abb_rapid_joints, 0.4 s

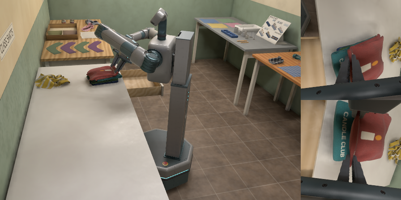R joints 79 62 -82 140 64 -67 -46, 513 -195 874, 41 35 -84, 68 49 54, 8. L joints 110 -15 -109 115 87 -92 74, 436 -89 873, 46 30 -84, 67 51 55, 7. Torso joints 607. Base. Camera -360 1911 1805, 21 -85 -49, -96 -26 4
T_ROB_R: MoveAbsJ [78.5,62.1,-82.1,139.7,63.8,-66.8,-45.8], vmax, fine, tool0;
T_ROB_R: g_MoveTo 7.7;
T_ROB_L: MoveAbsJ [110.1,-15.0,-108.6,115.1,86.8,-91.9,74.2], vmax, fine, tool0;
T_ROB_L: g_MoveTo 7.1;
Set_torso [606.9];
Set_base [0.0,0.0,0.0];

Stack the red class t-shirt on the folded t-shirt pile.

T_ROB_R: MoveAbsJ [79.6,62.3,-82.0,139.7,66.1,-68.1,-46.3], vmax, fine, tool0;
T_ROB_R: g_MoveTo 6.8;
T_ROB_L: MoveAbsJ [110.0,-14.9,-107.5,114.8,87.7,-91.7,73.7], vmax, fine, tool0;
T_ROB_L: g_MoveTo 6.1;
Set_base [0.0,-0.1,0.0];
